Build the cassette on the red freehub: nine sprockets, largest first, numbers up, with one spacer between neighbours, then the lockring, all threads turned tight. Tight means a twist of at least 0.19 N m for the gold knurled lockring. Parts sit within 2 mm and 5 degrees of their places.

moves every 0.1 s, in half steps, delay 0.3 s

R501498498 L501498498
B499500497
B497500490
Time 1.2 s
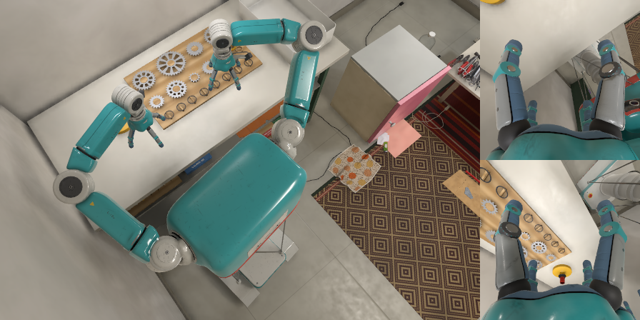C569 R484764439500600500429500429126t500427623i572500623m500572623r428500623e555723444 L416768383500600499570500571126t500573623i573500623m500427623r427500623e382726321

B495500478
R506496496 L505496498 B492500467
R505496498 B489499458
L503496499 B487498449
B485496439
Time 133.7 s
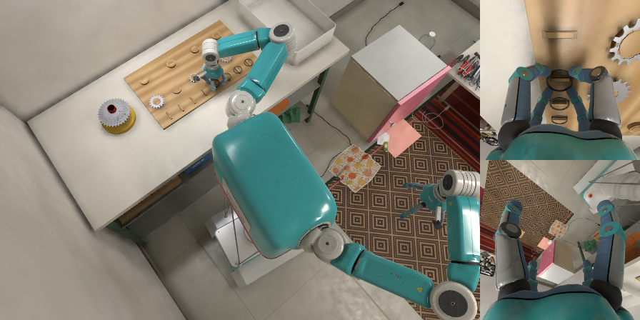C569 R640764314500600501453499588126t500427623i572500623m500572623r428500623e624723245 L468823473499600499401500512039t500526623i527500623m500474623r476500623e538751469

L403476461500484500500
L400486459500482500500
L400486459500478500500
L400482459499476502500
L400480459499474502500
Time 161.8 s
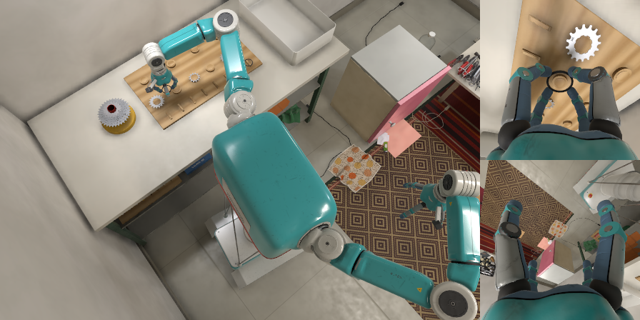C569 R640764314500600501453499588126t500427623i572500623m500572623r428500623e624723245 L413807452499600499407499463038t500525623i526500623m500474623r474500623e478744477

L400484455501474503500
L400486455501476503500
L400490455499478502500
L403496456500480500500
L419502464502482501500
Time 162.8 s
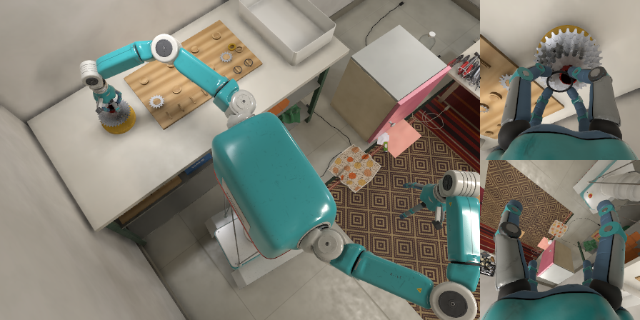C569 R640764314500600501453499588126t500427623i572500623m500572623r428500623e624723245 L364802430499600498431498427038t500525623i526500623m500474623r474500623e434737443

hold
hold
hold
hold
L500500500513500502500
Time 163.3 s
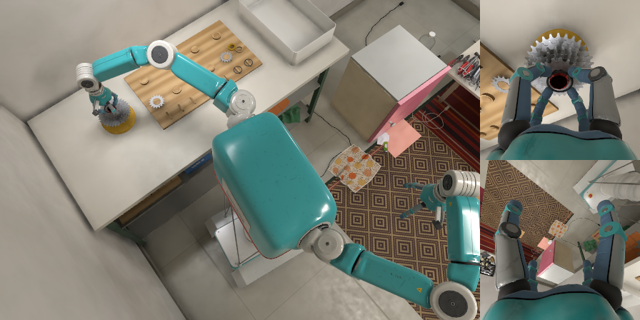C569 R640764314500600501453499588126t500427623i572500623m500572623r428500623e624723245 L362804430499600498432498427038t500525623i526500623m500474623r474500623e433738442

L502504501525500504500
L501504498529500501500
L500504500527500500500
L499506502
L501506503504500500500
L501504507
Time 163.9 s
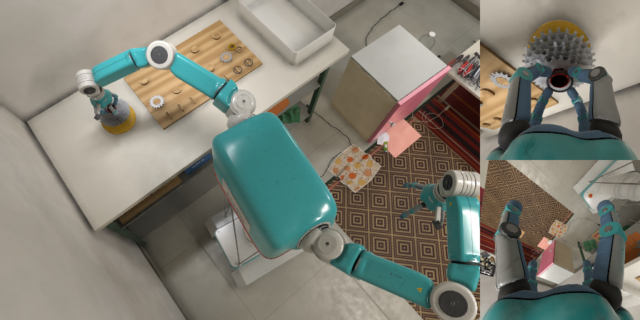C569 R640764314500600501453499588126t500427623i572500623m500572623r428500623e624723245 L362805430498599515432510428038t500525623i526500623m500474623r474500623e432736439

L499502506
L499500506
L500498504497500501500
L500498504488502501500
L499500506479502498500
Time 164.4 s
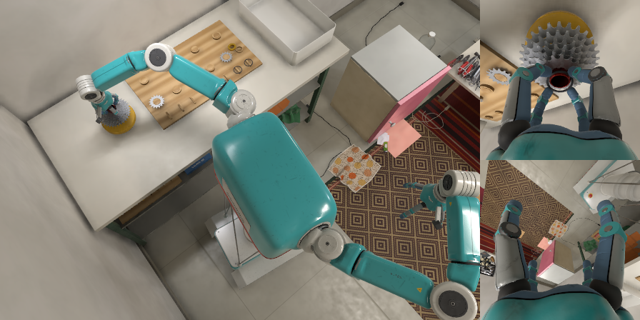C569 R640764314500600501453499588126t500427623i572500623m500572623r428500623e624723245 L362806431498598520432513428038t500525623i526500623m500474623r474500623e431737438

L499500506474500498500
L500500504476500499500
L499500502484500501500
L498500499t500497499m500501500r502501499
hold
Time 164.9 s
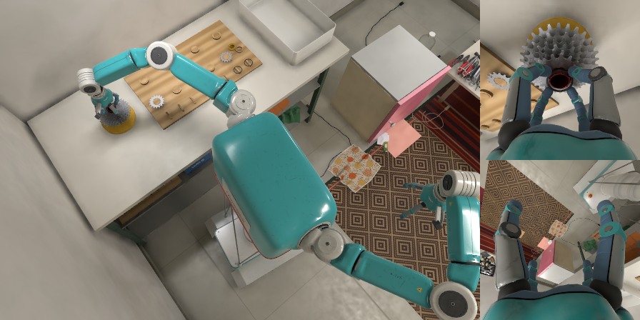C569 R640764314500600501453499588126t500427623i572500623m500572623r428500623e624723245 L362807432499600504432502427038t500526623i526500623m500474623r474500623e433738442

hold
hold
L501500498
L502502496
L501502498m501503499r502501500
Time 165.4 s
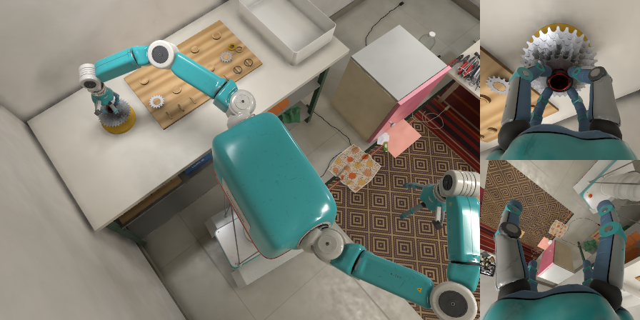C569 R640764314500600501453499588126t500427623i572500623m500572623r428500623e624723245 L362807432498600499431498427038t500525623i526500623m500474623r474500622e433739443

L500502500m500502499
Lt500499500i499500500m500501500r501500500
Lt500501500i501500500m500499500r499500500
Lt500502500i503500500m500498500r498500500
Lt500504500i504500500m500496500r497500500
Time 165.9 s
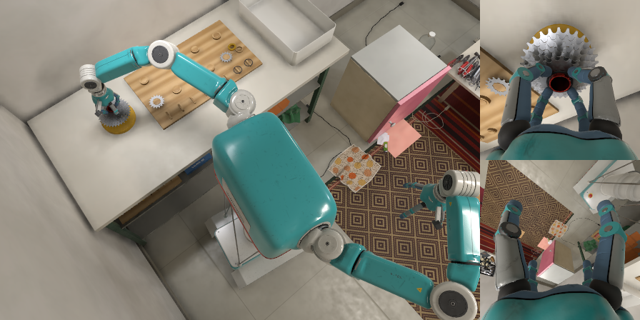C569 R640764314500600501453499588126t500427623i572500623m500572623r428500623e624723245 L362808431498600499432498427038t500525623i526500623m500473623r474500623e433739443

Lt500504500i504500500m500496500r497500500
hold
Lt500502500i502500500r498500500
hold
Lt500501500
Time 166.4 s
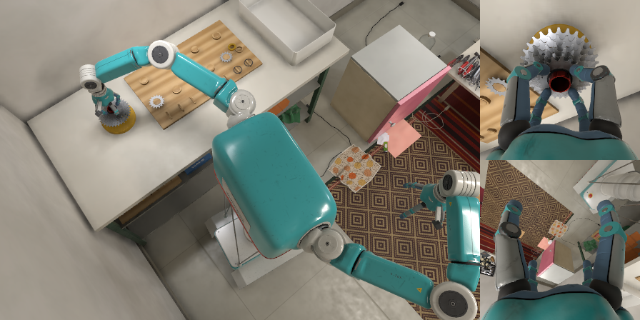C569 R640764314500600501453499588126t500427623i572500623m500572623r428500623e624723245 L362808431498600499432498427048t500530623i531500623m500469623r470500623e433739443

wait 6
L500484500t500509500i509500500m500492500r491500500
L504468502t500515500i515500500m500485500r485500500
L520464510500498500500r486500500
L542470519499496497500
L565480530499494497500t500503500
L578492537500492500500
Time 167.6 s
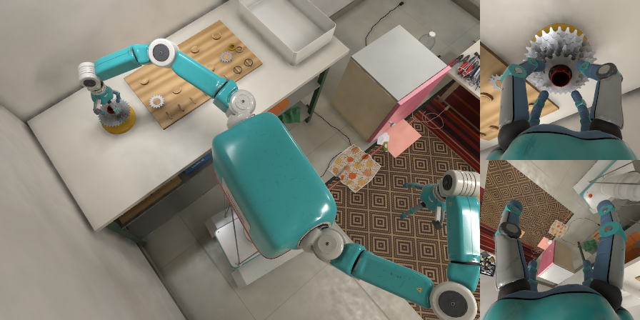C569 R640763314500600501453499588126t500427623i572500623m500572623r428500623e624723245 L364803432498600499432498427072t500543623i542500623m500458624r458500623e435737445

L578510537500492500500
L569530532501492498500
L552556526501492498500
L543570521501492498500
L557550529500492500500
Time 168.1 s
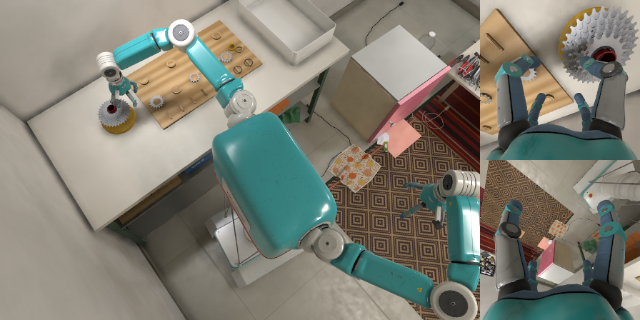C569 R640764314500600501453499588126t500427623i572500623m500572623r428500623e624723245 L383804441499600499437499422079t500546623i546500623m500454623r454500623e452737463

L574522535500490500500
L569512532498492499500
L551518523499492497500
L525522512501494498500
L509518504500494500500
